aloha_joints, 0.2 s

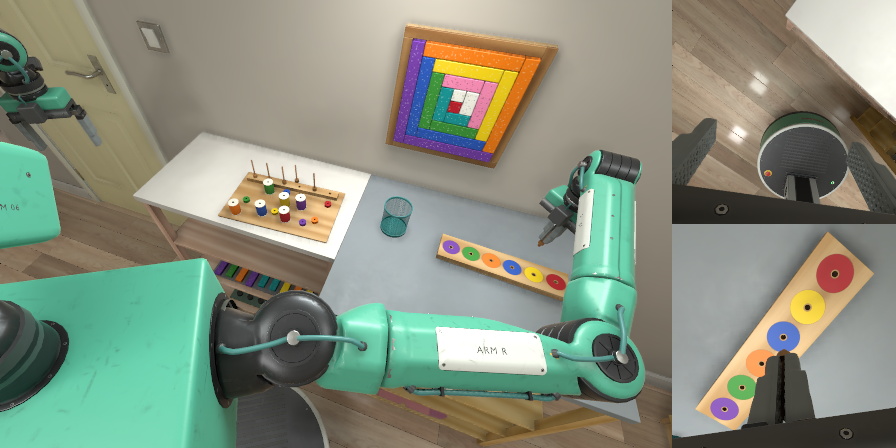R joints 112 106 -98 72 -100 100 -139, 276 -867 161, 1 0 -100, -97 -25 -1, 3. L joints 110 40 -97 87 -75 97 -133, 637 238 296, 0 0 -100, 0 -100 0, 110. Torso joints 635. Base. Camera -77 -271 753, 62 -13 -77, -17 -98 2
[1.928, 0.703, -1.693, 1.520, -1.305, 1.694, -2.324, 1.00, 1.960, 1.857, -1.713, 1.254, -1.741, 1.745, -2.430, 0.03, 0.635, 0.000, 0.000, 0.000]

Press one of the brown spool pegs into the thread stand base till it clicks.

[1.927, 0.703, -1.693, 1.520, -1.306, 1.693, -2.324, 1.00, 1.967, 1.850, -1.723, 1.102, -1.770, 1.711, -2.574, 0.00, 0.636, 0.000, 0.000, 0.000]
